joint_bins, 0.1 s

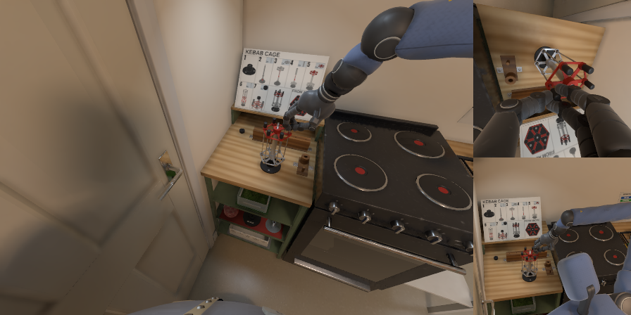R joints 124 45 -117 125 -54 0 92, 726 -125 251, 36 29 -89, 15 92 36, 0, tips 0 -10 176, 15 14 178, -15 -1 173. Torso joints 658. Base. Camera 136 6 656, 69 11 -71, 15 -99 0

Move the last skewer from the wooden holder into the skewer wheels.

127 128 127 128 129 126 128 0 128 128 128 128 128 128 128 128 128 129 128 128 128
